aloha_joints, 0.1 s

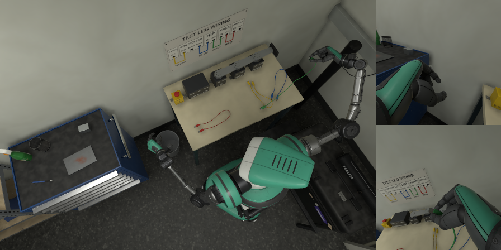R joints 70 102 -32 73 133 -73 20, 407 -554 480, 38 73 -56, 91 -39 12, 2, tips 19 34 124, 16 57 125, 7 45 63, -10 43 56, -22 42 51. L joints 7 22 28 122 33 -61 42, 530 400 200, 67 -38 -63, -67 -67 -31, 12, tips 15 -28 125, 15 -66 125, 6 -44 74, -10 -40 66, -22 -39 59. Torso joints 274. Base. Camera 35 339 1620, 31 -10 -95, -47 -88 -6
[0.129, 0.384, 0.486, 2.137, 0.567, -1.066, 0.740, 0.13, 0.015, -0.028, 0.125, 0.015, -0.066, 0.125, 0.006, -0.044, 0.074, -0.010, -0.040, 0.066, -0.022, -0.039, 0.059, 1.214, 1.787, -0.552, 1.276, 2.326, -1.277, 0.345, 0.02, 0.019, 0.034, 0.124, 0.016, 0.057, 0.125, 0.007, 0.045, 0.063, -0.010, 0.043, 0.056, -0.022, 0.042, 0.051, 0.274, 0.000, 0.000, 0.000]

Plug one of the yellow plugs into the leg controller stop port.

[0.129, 0.384, 0.486, 2.137, 0.568, -1.066, 0.740, 0.13, 0.015, -0.028, 0.125, 0.016, -0.066, 0.126, 0.006, -0.044, 0.075, -0.010, -0.040, 0.066, -0.021, -0.038, 0.060, 1.162, 1.704, -0.361, 1.223, 2.200, -1.365, 0.410, 0.00, 0.019, 0.044, 0.121, 0.017, 0.046, 0.122, 0.007, 0.045, 0.063, -0.010, 0.043, 0.056, -0.022, 0.042, 0.051, 0.274, 0.000, 0.000, 0.000]
